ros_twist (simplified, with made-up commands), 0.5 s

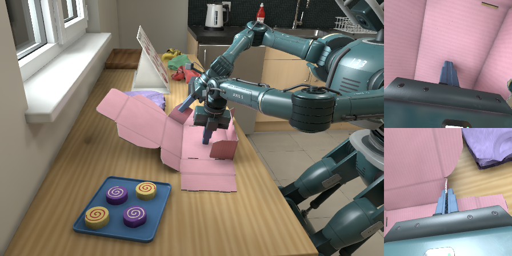R 617 -138 73, 64 -3 -77, -3 -100 1, 3. L 539 5 17, 13 -23 -97, -99 0 -13, 0. Base. Camera 646 887 488, -6 -90 -43, -100 5 4

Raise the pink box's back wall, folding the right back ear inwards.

right_twist: {linear: {x: -0.076, y: 0.001, z: -0.041}, angular: {x: 0.00, y: 0.00, z: 0.00}}
right_gripper: {position: 0.000}
left_twist: {linear: {x: 0.000, y: 0.000, z: 0.000}, angular: {x: 0.00, y: 0.00, z: 0.00}}
left_gripper: {position: 0.000}
cmd_vel: {linear: {x: 0.000, y: 0.000}, angular: {z: 0.000}}
